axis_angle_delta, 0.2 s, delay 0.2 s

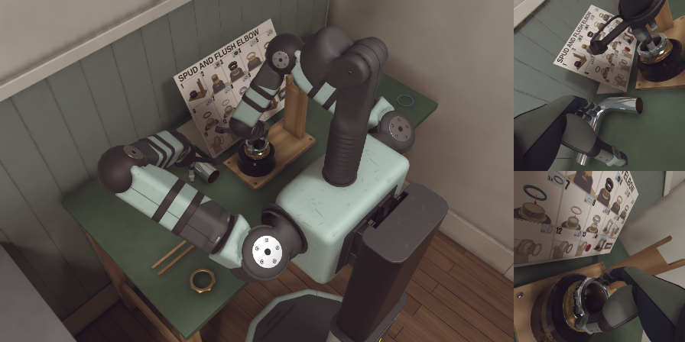R 458 -176 889, 0 0 -100, 35 -94 0, 62, tips 13 3 105, 21 77 106, 6 78 105, -8 36 47. L 493 54 947, 0 0 -100, -82 58 0, 76, tips 13 5 105, 18 -84 105, 3 -84 105, -10 -84 102. Base. Camera -239 533 2013, 43 -44 -79, -72 -70 0

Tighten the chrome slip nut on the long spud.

right position: 0.0 0.0 0.0; rotation: 0.38 0.48 0.80 0.4; gripper: 6.7; thumb: -0.1 -0.2 0.0; index: 0.0 0.2 0.0; middle: -0.1 0.3 0.0; ring: 0.0 0.0 0.0
left position: 0.0 0.0 0.0; rotation: 1.00 -0.07 0.00 0.1; thumb: 0.0 0.0 0.0; index: 0.0 0.0 0.0; middle: 0.0 0.0 0.0; ring: 0.0 0.0 0.0
base: 0.0 0.0 0.0
